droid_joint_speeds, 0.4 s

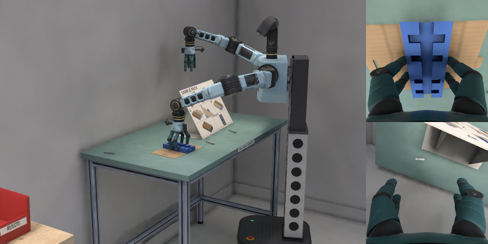R joints 115 34 -95 65 -75 107 122, 554 -232 1199, 0 0 -100, 0 100 0, 112, tips 19 -66 131, 19 66 131, -19 66 131, -19 -66 131. L joints 93 58 -116 79 -84 67 -100, 514 385 882, 0 0 -100, -49 -87 0, 70, tips 19 43 131, 19 -43 131, -19 -42 131, -19 43 131. Torso joints 738. Base. Camera 40 2936 1684, 17 -95 -25, -98 -17 -1

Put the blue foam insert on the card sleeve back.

[0.00, 0.00, 0.00, 0.01, 0.00, 0.00, 0.00, 0.00, 0.000, 0.000, 0.000, 0.000, 0.000, 0.000, 0.000, 0.000, 0.000, 0.000, 0.000, 0.000, 0.06, -0.02, -0.06, -0.04, 0.06, 0.01, 0.00, 0.40, 0.000, 0.000, 0.000, 0.000, 0.000, 0.000, 0.000, 0.000, 0.000, 0.000, 0.000, 0.000, 0.001, 0.000, 0.000, 0.000]
